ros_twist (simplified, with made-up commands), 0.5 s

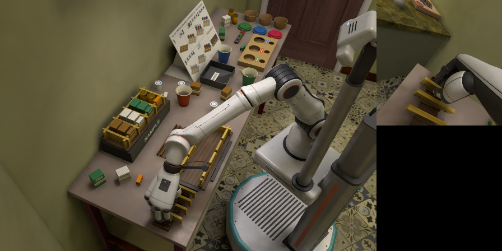R 175 685 52, 0 0 -100, -42 91 0, 4, tips 22 53 176, 33 79 177, 9 78 177, -14 57 90, -30 56 81. Base. Camera -296 1007 1188, 50 -44 -75, -64 -77 1

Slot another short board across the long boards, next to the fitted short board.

twist: {linear: {x: 0.014, y: -0.037, z: 0.142}, angular: {x: 0.00, y: 0.00, z: 0.00}}
gripper: {position: 0.000}
thumb: {thumb_x: 0.000, thumb_y: 0.000, thumb_z: 0.000}
index: {index_x: 0.000, index_y: 0.000, index_z: 0.000}
middle: {middle_x: 0.000, middle_y: 0.000, middle_z: 0.000}
ring: {ring_x: 0.000, ring_y: 0.002, ring_z: -0.011}
little: {little_x: -0.001, little_y: 0.003, little_z: -0.009}
cmd_vel: {linear: {x: 0.000, y: 0.000}, angular: {z: 0.000}}
